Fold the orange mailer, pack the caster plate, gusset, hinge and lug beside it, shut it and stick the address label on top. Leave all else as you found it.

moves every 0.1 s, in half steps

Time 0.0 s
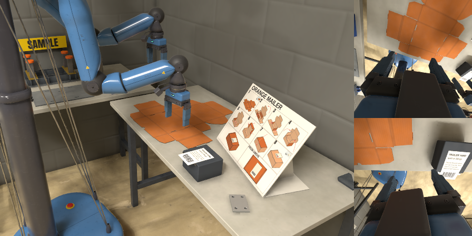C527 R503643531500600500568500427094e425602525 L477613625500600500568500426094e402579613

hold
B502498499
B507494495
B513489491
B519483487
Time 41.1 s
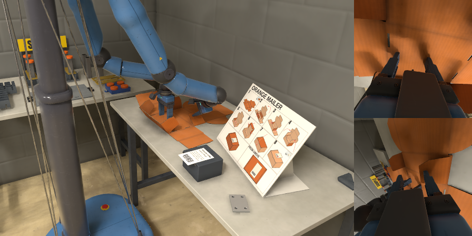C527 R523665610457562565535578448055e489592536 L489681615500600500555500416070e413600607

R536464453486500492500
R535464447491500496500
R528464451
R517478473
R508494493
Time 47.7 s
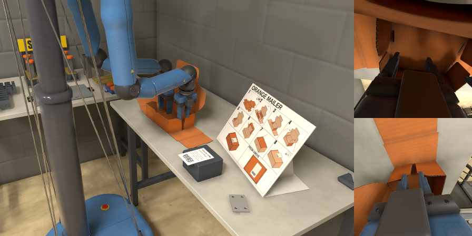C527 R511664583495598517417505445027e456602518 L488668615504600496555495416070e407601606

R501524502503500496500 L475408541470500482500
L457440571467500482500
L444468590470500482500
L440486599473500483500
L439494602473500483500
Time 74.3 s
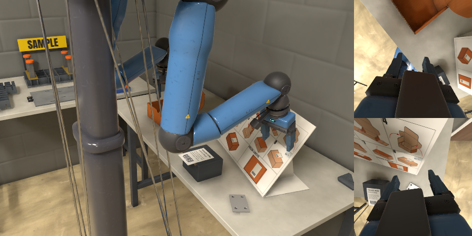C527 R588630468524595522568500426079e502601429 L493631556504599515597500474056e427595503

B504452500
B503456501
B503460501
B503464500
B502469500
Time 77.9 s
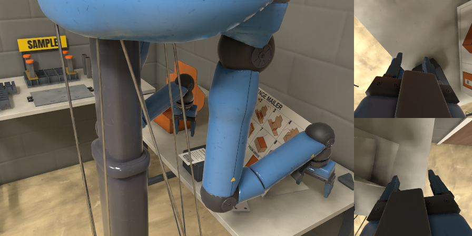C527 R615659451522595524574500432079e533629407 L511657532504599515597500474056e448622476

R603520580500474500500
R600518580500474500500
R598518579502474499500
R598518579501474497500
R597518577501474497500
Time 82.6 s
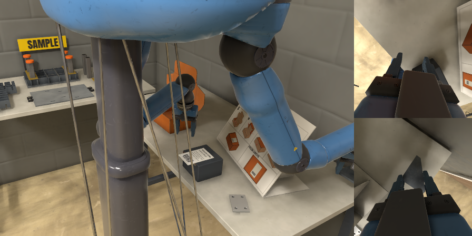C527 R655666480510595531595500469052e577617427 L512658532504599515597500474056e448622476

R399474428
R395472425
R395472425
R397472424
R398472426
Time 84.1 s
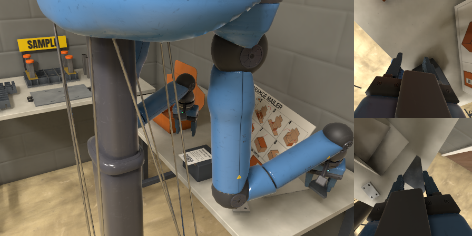C527 R614656448511595530593500464052e535629410 L513658533505599515595500469056e446622481

B488527458
R496496502 B487531450
B486535443
B484539438
B483542434
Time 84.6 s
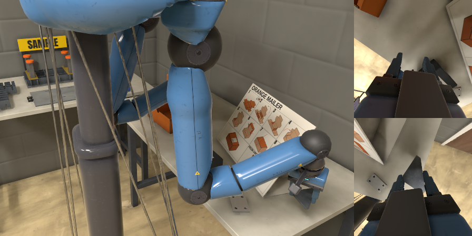C527 R597656434517595528584500446052e512629413 L514658538508599514587500451056e439622501

B483544430
B482546428
B481547426
B481547425
B482547425
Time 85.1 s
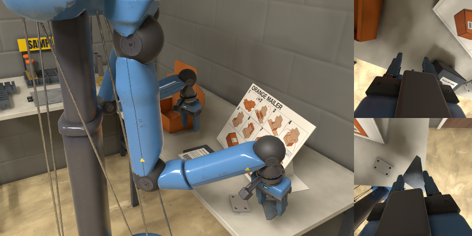C527 R569655422524595521566500425052e482629425 L519658545511599511570500428056e436622530

B482546426
B483545429
B483542433
B484539437
B485536442
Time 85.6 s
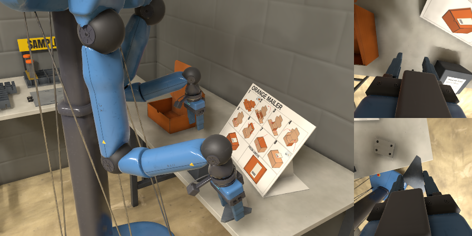C527 R541655418529595514543500410052e457629444 L525658550514599507548500412056e441622557

B487533449
B488528456
B490523462
B492518470
B494513479
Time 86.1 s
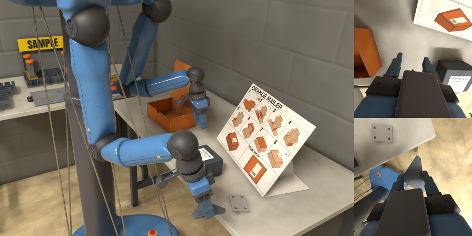C527 R523655420531595509528500404052e445629459 L529658552515599505533500406056e448622573

B496507488
hold
hold
hold
hold
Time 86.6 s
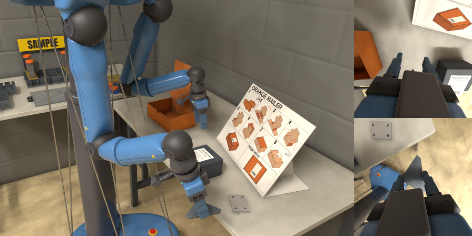C527 R521656419531595509526500403052e444629461 L530658552515599505531500405056e449622575

hold
L540474473485484494500
L579448445474470489500
L597436440473472485500
L599432448475480484500
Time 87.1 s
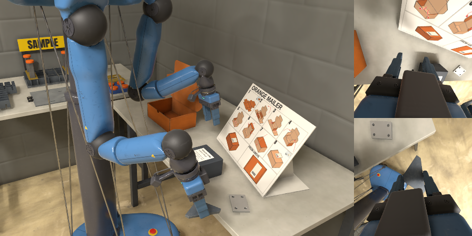C527 R521655420531595508526500403052e444629461 L544648543522597493546483413056e463627570

L597426456478486480500
L593422465480492477500
L590418473483498473500
L591412480484500470500
L590408485485502467500
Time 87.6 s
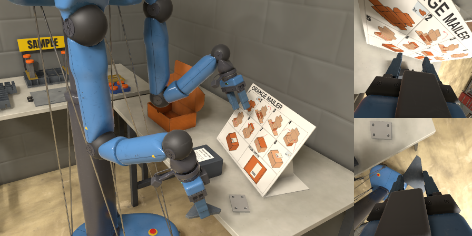C527 R521656420531595508526500403052e444629461 L570626534544587478544457421056e487629562

L587408491488504466500
L584406500491506466500
L585406510489506467500
L590418526480502472500
L590440540473496483500
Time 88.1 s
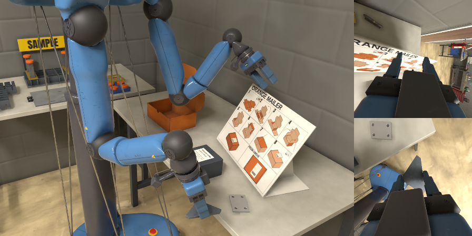C527 R521656420531595509526500403052e444629461 L592603534565569467526439425056e507625561

L586490549461486508500
L577540554451480531500
L563574552449474544500
L551590547452470549500
L541598541456468553500
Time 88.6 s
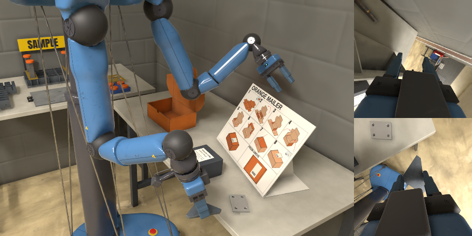C527 R521656420531595509526500403052e444629461 L615612549557565450557425466056e518622569

L537604539460466556500
L532612537463464557500
L526618536467462557500
L519622535473462558500
L511624533475462559500
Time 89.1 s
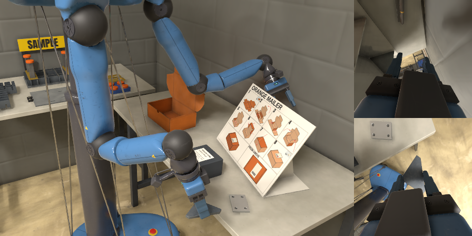C527 R521656420531595509526500403052e444629461 L624643560538572442592463514056e526617574

L503626530482462558500
L495620523489466554500
L492574514496480534500
L494524506
hold
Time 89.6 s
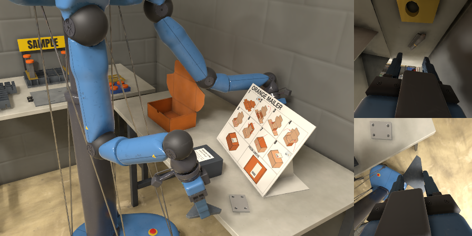C527 R521656420531595509526500403052e444629461 L624666565524577441593500538056e533612578

L497500499
L499504498500498500500
L504524491
L509546484500496500500
L508548486
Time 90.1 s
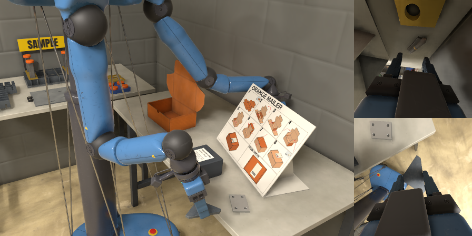C527 R521656420531595509526500403052e444629461 L625671563525578442592500540056e534611577

L503542494
L501534497
L500524500
L500512500
hold
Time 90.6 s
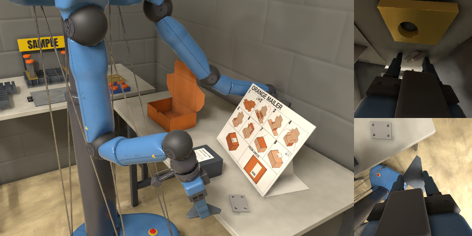C527 R521656420531595509526500403052e444629461 L625679562525578442592500540056e537609577

hold
L500502500500500500460
L500500500500500500460
L500500500502500499460
hold
L500502500500500500500
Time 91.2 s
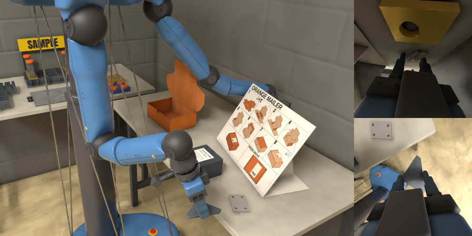C527 R521656420531595509526500403052e444629461 L625679562525578443592500540033e537610577

L501500502500500500460
L501500502
hold
hold
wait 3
L500494500
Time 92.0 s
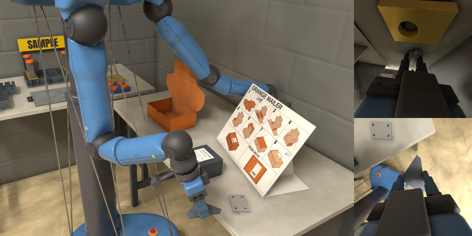C527 R521656420531595509526500403052e444629461 L625679562525578442592500540022e537609577

L500482500
L498452501
L493420504
L492422507
L495460503
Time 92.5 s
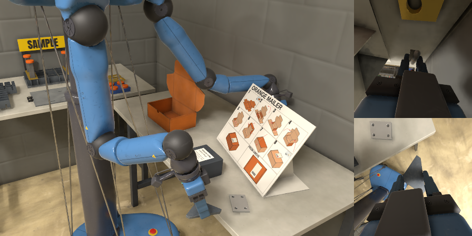C527 R521656420531595509526500403052e444629461 L625666563525578443592500540022e533613576

hold
hold
hold
R498494501 L500494500
R498480501e500484500 L498480501e500484500
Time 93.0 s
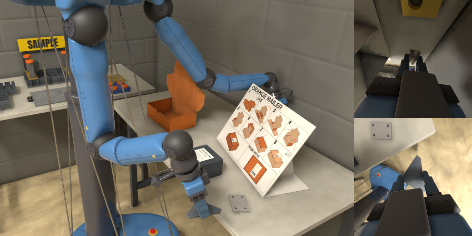C527 R521655420531595509526500403052e444629461 L625665563525578443592500540022e533613576

R499464498e500466500 L498464501e498466501
R499452498e502458499 L498452501e498458501
R498450501e504458498 L498448501e497460499
R498450501e502460499 L500452500e500460500
R500458500e500460500 L500460500e500460500
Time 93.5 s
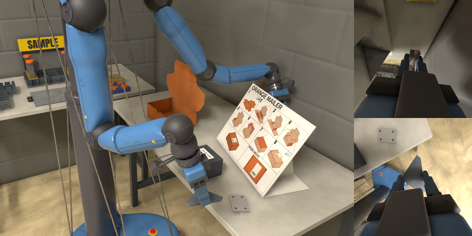C527 R521643420531595508526500403052e444618460 L625652563525578443592500540022e533602576

R500460500e500460500 L499460498e500460500
R498466501e498460501 L500464500e500460500
R498480501e495468503 L498480501e500468500
hold
hold
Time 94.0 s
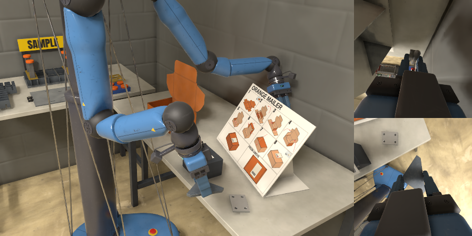C527 R521637420531595509526500403052e444610461 L624646563525578443592500540022e533593576

L500498500
hold
hold
L490474478505498504500
L478436444515496510500
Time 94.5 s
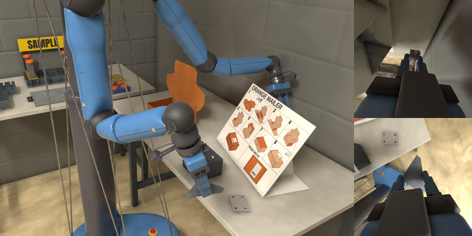C527 R521637420531595508526500403052e444610461 L624644561524579444592501540022e532594575

L471410427521494509500
L468400429521492505500
L461396437520492498500
L452396446516492491500
L439404451511492487500
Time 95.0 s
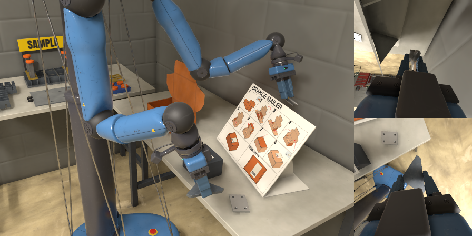C527 R521637419531595509526500403052e444610461 L616620544526588461589495546022e526599564

L420418455508494486500
R498496501 L403444455505498488500
L387478457500502491500
L381512462498506496500
L382538471495510503500
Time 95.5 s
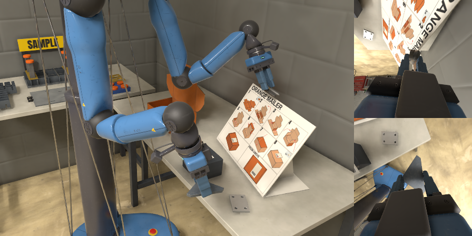C527 R521637420531595509526500403052e444610461 L591606532537587466586482548022e505607560

L385556476493512508500
L388564479491514509500
L391564480488516511500
L389564481487518514500
L390562478481522511500
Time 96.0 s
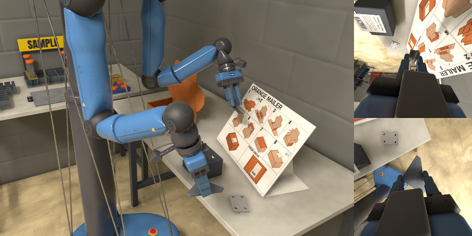C527 R521637420531595509526500403052e444610461 L556624525523586454593495536022e473610565

L392554473471526502500
L421536480476520497500
L466514491
L495502498
hold
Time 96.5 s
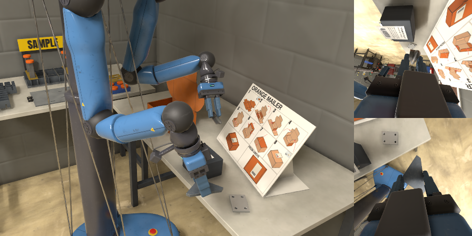C527 R521636420531595509526500403052e444610461 L540632520515578439597499523022e454606567

L503500501498502501500
hold
L498498501500500500500
B499500505
B498499513
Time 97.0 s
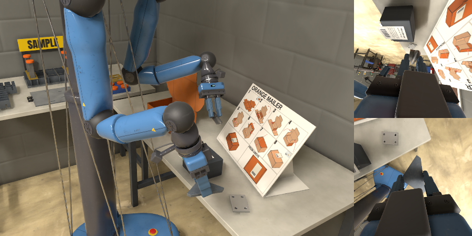C527 R522637420531595509527500404052e444610461 L540632521515578439597500523022e454606567

B497499523
B496499531
B494498539
B493498547
B492498555
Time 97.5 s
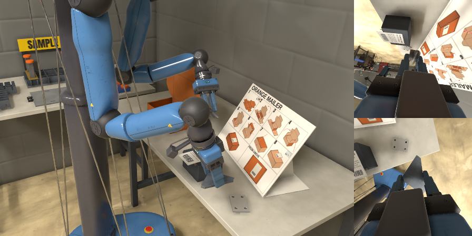C527 R532637432530595513539500408052e449610462 L536632534523578441593500536022e445606568

B491497561
B490496566
B490497571
B490497574
B489496577
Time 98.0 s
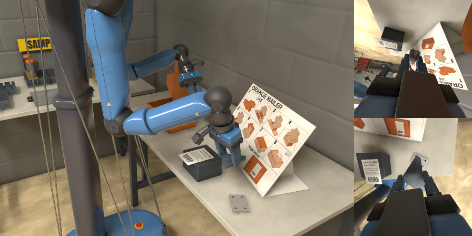C527 R546637458525595520562500421052e459610466 L524632558537577449581500559022e427606568

B488496579
B488496580
B489496579
B489496577
B489496575
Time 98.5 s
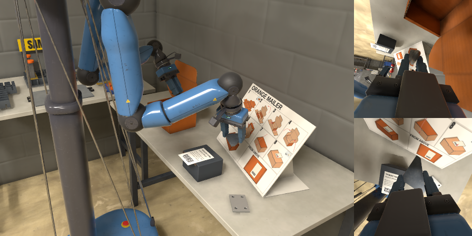C527 R553636489519595526581500441052e468610473 L505632579550577461562500579022e407606561

B490497572
B491497567
B491497561
B492497555
B493498549
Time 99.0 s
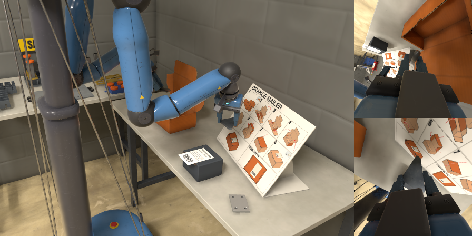C527 R552637519512595530593500464052e474610481 L482632593558577475539500592022e393606551

B494498541
B495499533
L500498500 B497499524
B498500515
B499500507
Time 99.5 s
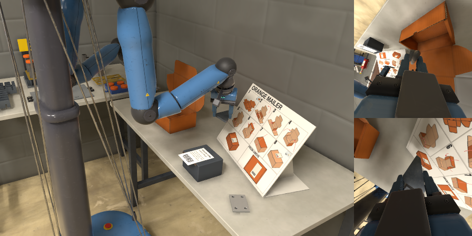C527 R549637534507595531597500477052e476610485 L469632598561577483527500596022e388606546

hold
hold
L533522498500524500500
L567548498500546500500
L579556498500554500500
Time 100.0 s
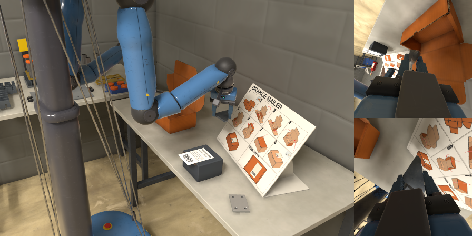C527 R548636534507595532597500477052e476610486 L474636598559578476538500592022e392608554

L580554500500554500500
L577554499500552500500
L576554497500550500500
L575554495502542499500
L569556497502532499500
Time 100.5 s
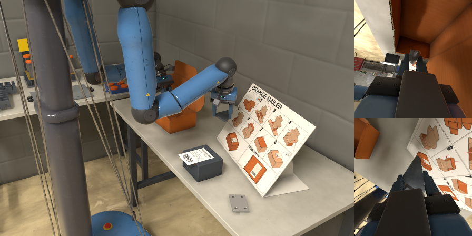C527 R549637534507595531597500477052e476610486 L498653598538578450579500561022e414609576

L542568498500516500500
L513578500500504500500
L498576501
L496566500502500499500
L496548500
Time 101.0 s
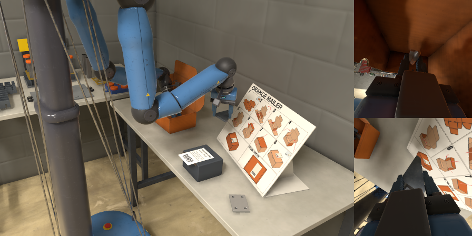C527 R549637534507595532597500477052e476610486 L504673597534578447584500554022e422607582

L498532501
L500520500
L500512500
hold
hold
